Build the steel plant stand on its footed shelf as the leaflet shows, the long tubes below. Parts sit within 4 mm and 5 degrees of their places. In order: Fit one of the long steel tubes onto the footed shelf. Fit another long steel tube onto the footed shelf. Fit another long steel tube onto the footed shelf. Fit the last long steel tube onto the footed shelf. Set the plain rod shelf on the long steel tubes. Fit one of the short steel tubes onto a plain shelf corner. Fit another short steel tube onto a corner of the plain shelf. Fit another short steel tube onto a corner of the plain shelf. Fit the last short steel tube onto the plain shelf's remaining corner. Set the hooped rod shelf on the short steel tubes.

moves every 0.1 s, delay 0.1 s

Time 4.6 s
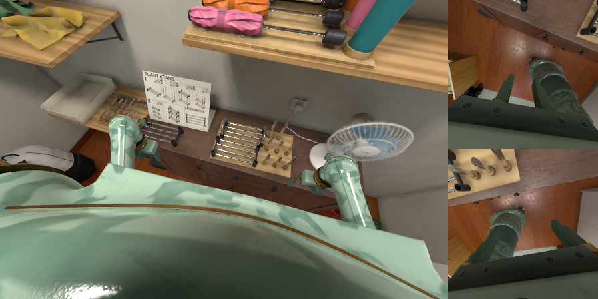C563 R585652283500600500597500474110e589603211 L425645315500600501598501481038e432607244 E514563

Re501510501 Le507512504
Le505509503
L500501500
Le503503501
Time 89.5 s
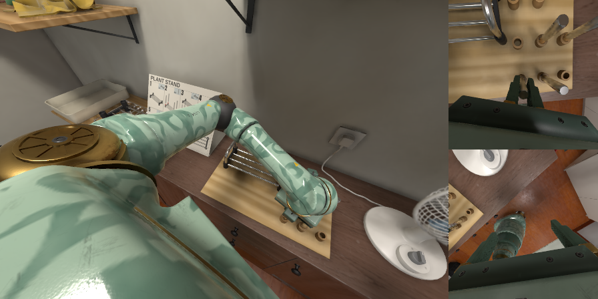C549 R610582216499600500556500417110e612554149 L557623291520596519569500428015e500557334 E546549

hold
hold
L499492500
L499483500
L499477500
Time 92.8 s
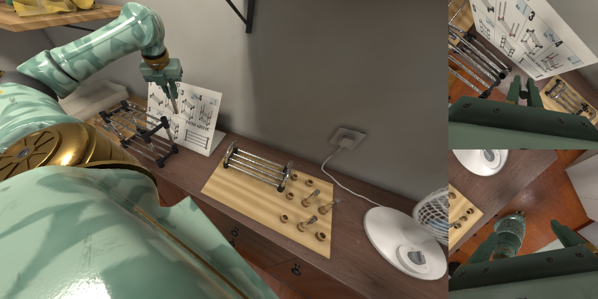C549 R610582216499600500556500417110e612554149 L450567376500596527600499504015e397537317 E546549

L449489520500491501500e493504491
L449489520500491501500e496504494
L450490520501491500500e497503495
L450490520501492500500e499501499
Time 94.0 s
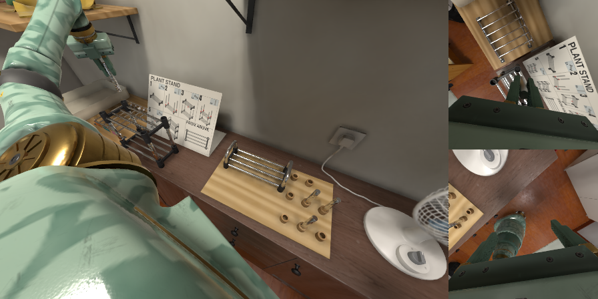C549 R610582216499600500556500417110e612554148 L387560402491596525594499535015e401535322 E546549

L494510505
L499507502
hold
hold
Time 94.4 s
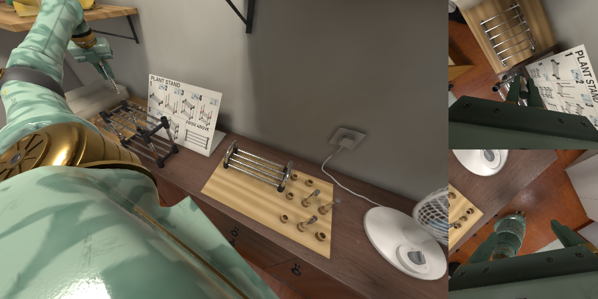C549 R610582216499600500556500417110e612554149 L386563403490596526593500536015e401536322 E546549

hold
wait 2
L500506500
L500514501
L500520500
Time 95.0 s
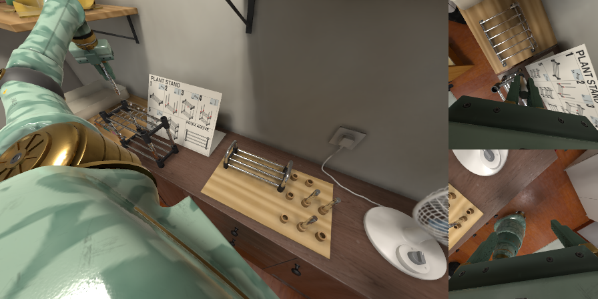C549 R610582216499600500556500417110e612554149 L386565403490596526593500536015e401536322 E546549

L500522500
L500519500
L500514500
L500511499
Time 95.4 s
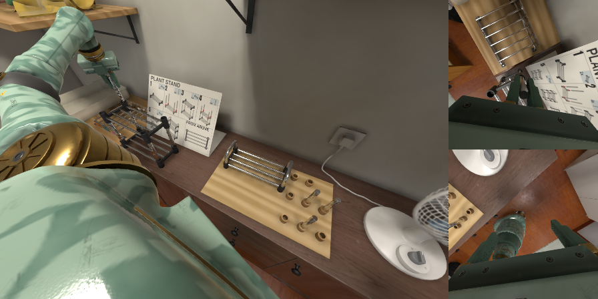C549 R610582216499600500556500417110e612554149 L386574404490596526593500536015e399537319 E546549

L500511499
L500511500
L499510500
L499506499
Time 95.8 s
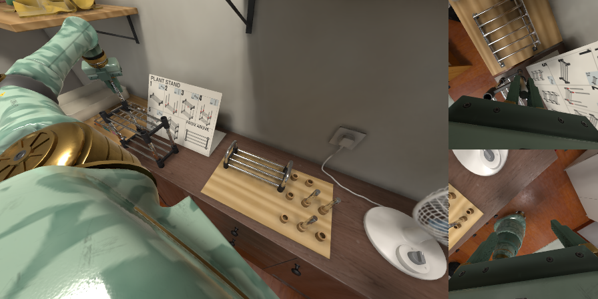C549 R610582216499600500556500417110e612554149 L386578404490596526593500536015e398538319 E546549

L499504499
hold
hold
hold
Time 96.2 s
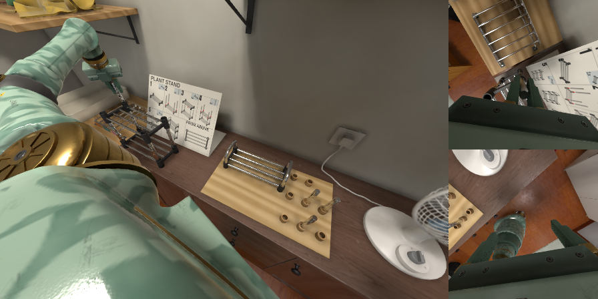C548 R610582216499600500556500417110e611554149 L386578404490596526593500536015e398538319 E546549

L499503501500500500524
L499501501
hold
hold
hold
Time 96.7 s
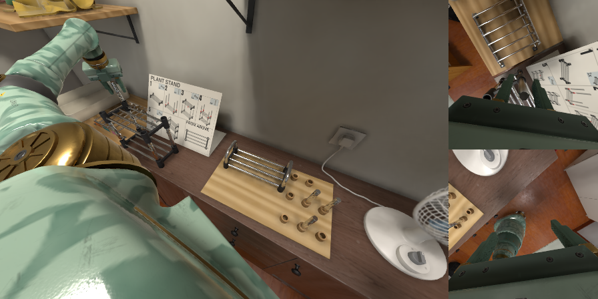C549 R610582216499600500556500417110e612554148 L386579403490596526593500536039e398538318 E546549

hold
hold
hold
L500491499e500502501
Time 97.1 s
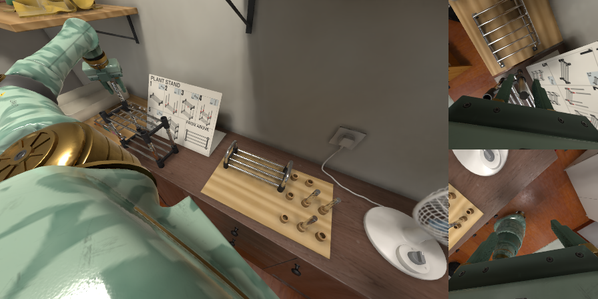C549 R610582216499600500556500417110e612554148 L386579403490596526593500536039e398538318 E546549

L501481497500501500500e500501501
L505470491500503500500e499500498
L511463485500504500500e496501496
L523465477500505500500e491502489
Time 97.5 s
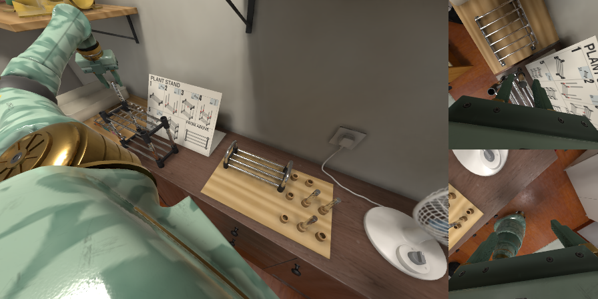C549 R610582216499600500556500417110e612554149 L388567400491596527595500533039e397539317 E546549

L535473473500506500500
L544484472499507500500
L549492473499507500500
L552498476499507499500e495499492
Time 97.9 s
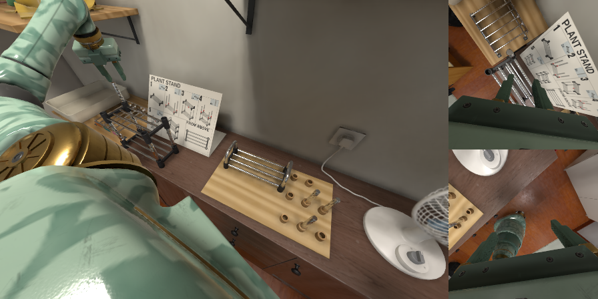C549 R611582216499600500556500417110e612554149 L406559389493596528597500524039e393539311 E546549

L553502477499508499500e499499498
L554505479499508499500e500498500
L555506479499508499500e503496505
L555507479498508499500e504496507
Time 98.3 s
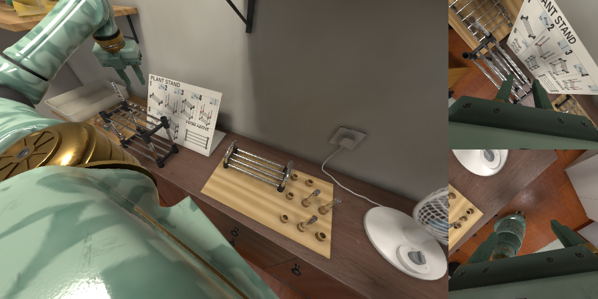C549 R610582216499600500556500417110e612554149 L429560380496596529599500513039e393538310 E546549

L554509480499509500500e507494511
L554509480499509500500e509495514
L555509480499509499500e512496518
L554510479499509499500e515497520
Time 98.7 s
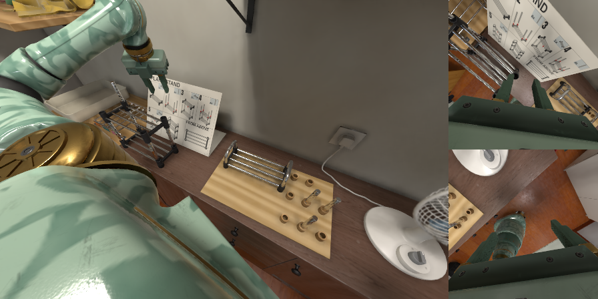C549 R610582216499600500556500417110e612554149 L449563372499596528600501502039e395536314 E546549

L554510479499510499500
L554511479499510499500
L554510479499509499500
L552510478499509500500
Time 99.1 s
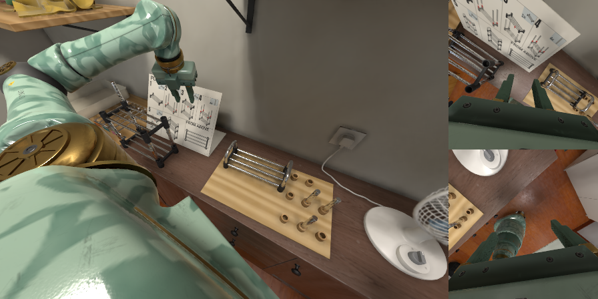C549 R610582216499600500556500417110e612554149 L474568363504596528599500486039e406534327 E546549

L552510477500510500500
L552511476500510500500
L551510475499509499500e539497525
L550510474499509499500e543496523
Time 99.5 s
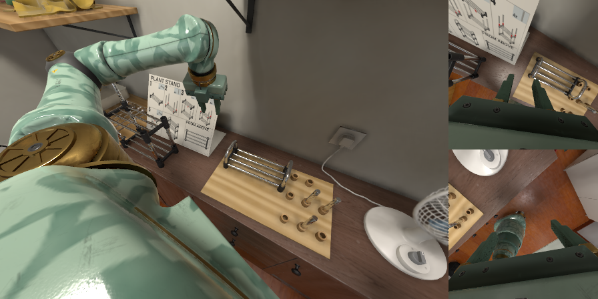C549 R610582216499600500556500417110e612554149 L497572353507596527596501473039e422533339 E546549

L549509472500510499500
L548509470500509499500
L547508468500509499500
L544508465500509500500
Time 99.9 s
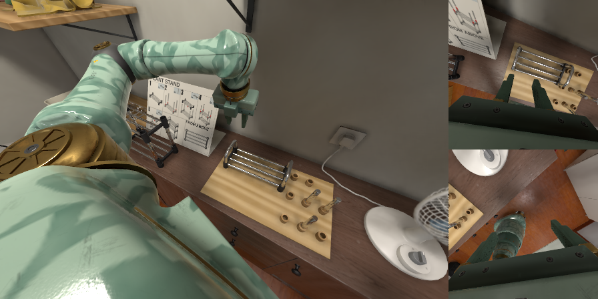C549 R610581215499600500556500417110e612553148 L515575341511596526592500461039e437531345 E546549

L542508463499509500500
L541508461499509499500
L539508459500509499500
L537508457500508500500
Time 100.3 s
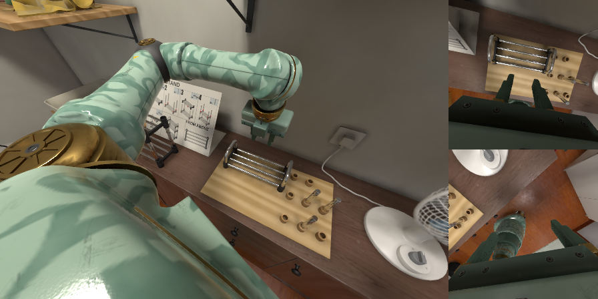C549 R610581216499600500556500417110e612553148 L533579325514596524586500449039e460530348 E546549

L536508457500508500500e555504490
L536510457500508499500
L536511457499507499500
L535514458499507499500
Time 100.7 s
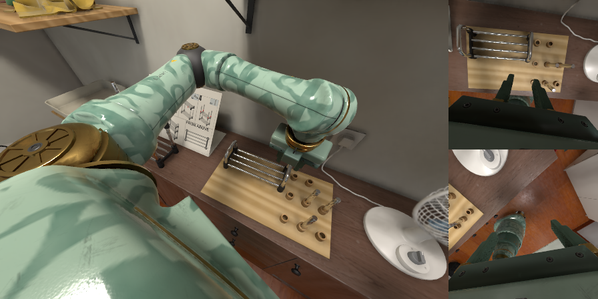C549 R610582216499600500556500417110e612554149 L549584307516596523580501439039e484532344 E546549

L535517460500507499500e545515477
L534523462500507499500e541522475
L531529466499506500500e535527475
L524535475499505500500e524531479
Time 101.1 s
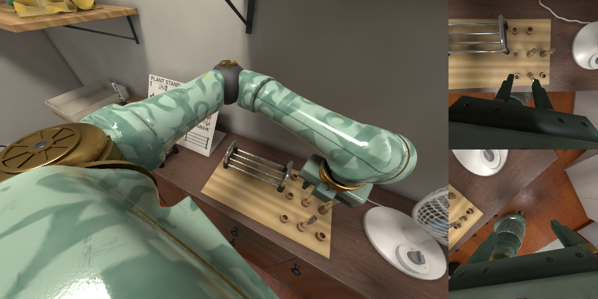C549 R610582216499600500556500417110e612554149 L566594288518596520573501431039e508540332 E546549

L516537484500504499500e513533484
L508531492500503499500
L502522498500502499500
L500511500
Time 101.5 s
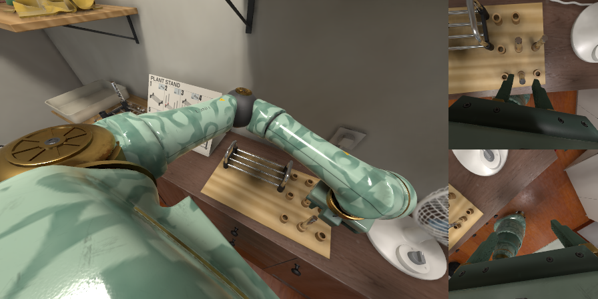C549 R610582216499600500556500417110e612554149 L570606283519596519570501428039e512549327 E546549

hold
hold
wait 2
L500507500
L500516500500500500494
